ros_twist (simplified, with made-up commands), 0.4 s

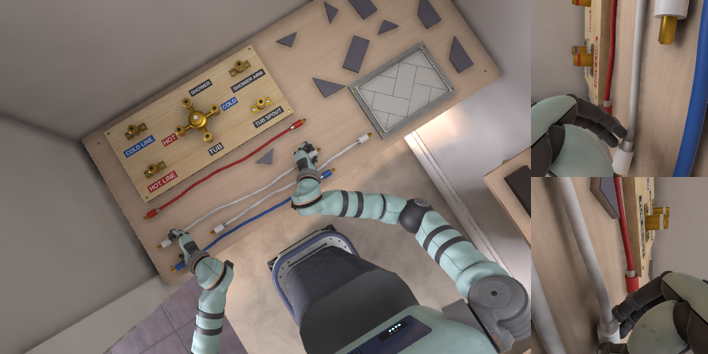R 517 -142 15, 7 -61 -79, 100 1 7, 12, tips 11 25 104, 18 50 106, 3 50 104. L 485 335 20, 16 60 -79, -98 16 -7, 46, tips 13 -10 104, 18 -68 105, 3 -69 105. Base. Camera 440 65 1147, 8 -5 -100, -51 -86 0

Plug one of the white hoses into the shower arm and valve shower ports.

right_twist: {linear: {x: -0.001, y: -0.001, z: -0.003}, angular: {x: 0.00, y: 0.00, z: 0.00}}
right_gripper: {position: 0.018}
right_thumb: {thumb_x: -0.004, thumb_y: -0.029, thumb_z: 0.004}
right_index: {index_x: 0.001, index_y: 0.023, index_z: 0.004}
right_middle: {middle_x: 0.000, middle_y: 0.016, middle_z: 0.001}
left_twist: {linear: {x: 0.012, y: 0.002, z: 0.023}, angular: {x: 0.00, y: 0.00, z: 0.02}}
left_gripper: {position: 0.044}
left_thumb: {thumb_x: 0.000, thumb_y: 0.000, thumb_z: 0.000}
left_index: {index_x: 0.000, index_y: 0.000, index_z: 0.000}
left_middle: {middle_x: 0.000, middle_y: 0.000, middle_z: 0.000}
cmd_vel: {linear: {x: 0.000, y: 0.000}, angular: {z: 0.000}}
